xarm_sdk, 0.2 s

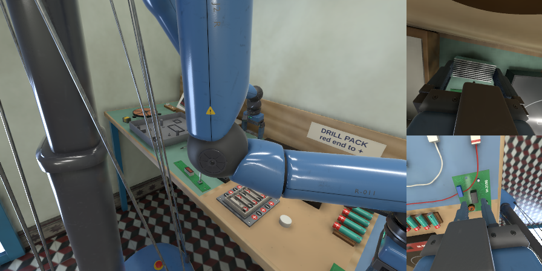R 353 -431 915, 0 1 -100, -96 -29 0, 32. L 633 257 877, 20 6 -98, 26 -97 0, 94. Base. Camera -49 -468 1295, 43 80 -43, 90 -44 7
right.set_servo_cartesian([352.9, -431.5, 915.3, -179.9, 0.4, -73.3])
right.set_gripper_position(290)
left.set_servo_cartesian([632.9, 256.8, 876.6, -179.8, -11.7, 14.8])
left.set_gripper_position(850)
base.move(0.0, 0.0, 0.0)

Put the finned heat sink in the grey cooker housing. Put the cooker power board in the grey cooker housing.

right.set_servo_cartesian([352.7, -432.2, 893.5, -180.0, 0.3, -73.2])
left.set_servo_cartesian([632.2, 257.0, 876.6, -179.8, -11.8, 14.8])
